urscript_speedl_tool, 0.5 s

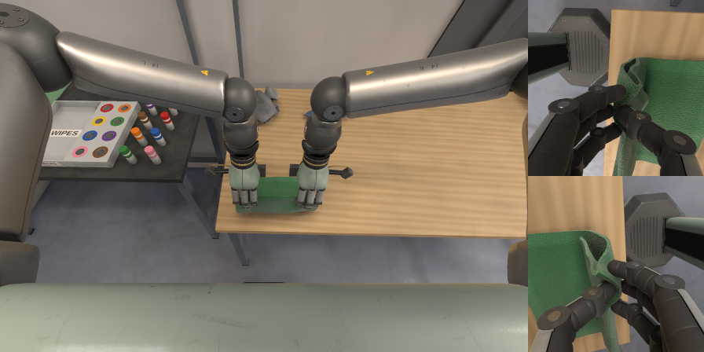R 120 556 275, -1 98 -20, -2 -20 -98, 3, tips 0 -9 144, 23 1 145, 0 12 148, -23 0 146. L -49 556 275, 0 98 -20, 3 20 98, 1, tips 0 10 144, 23 1 144, 0 -9 147, -23 1 145. Base. Head 0 57. Camera 1497, 0 84 54, 100 0 0

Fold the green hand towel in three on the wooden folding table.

speedl(in_tool([0.001, -0.048, 0.002, 0.02, 0.00, 0.01]), a=5) # right
rq_move(255) # right
set_thumb([0.000, 0.000, 0.000]) # right
set_index([0.000, 0.000, 0.000]) # right
set_middle([0.000, 0.000, 0.000]) # right
set_ring([0.000, 0.000, 0.000]) # right
speedl(in_tool([-0.001, 0.051, 0.004, -0.02, 0.00, 0.00]), a=5) # left
rq_move(255) # left
set_thumb([0.000, 0.000, 0.000]) # left
set_index([0.000, 0.000, 0.000]) # left
set_middle([0.000, 0.000, 0.000]) # left
set_ring([0.000, 0.000, 0.000]) # left
set_base([0.000, 0.000, 0.000])
set_head([0.00, 0.00])
